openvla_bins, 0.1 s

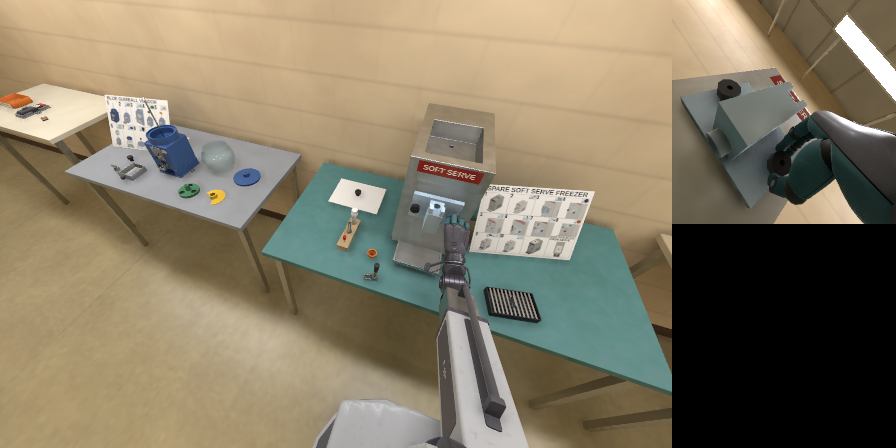R 413 -14 936, 40 -59 70, -26 -80 -53, 29, tips 14 23 122, 24 68 123, 7 68 123, -8 31 79, -18 32 70. Base. Head 21 48. Camera 961, 0 -66 -75

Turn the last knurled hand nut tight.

129 128 129 137 113 142 33 129 134 126 127 126 128 127 125 127 128 127 126 129 127 126 128 128 128 128 128
